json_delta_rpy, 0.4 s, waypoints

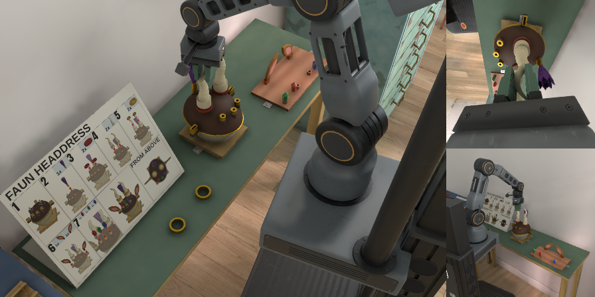R 444 -116 267, 0 0 -100, 99 13 0, 17. Base. Camera 32 754 1152, 24 -58 -78, -92 -38 0

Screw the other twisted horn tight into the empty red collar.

{"arm": {"position": {"x": 1.1, "y": 2.6, "z": -2.0}, "rotation": {"roll": -0.3, "pitch": -0.4, "yaw": -54.5}, "grip": 0.00}, "base": {"forward": 0.2, "left": 0.0, "turn_left": -0.1}}
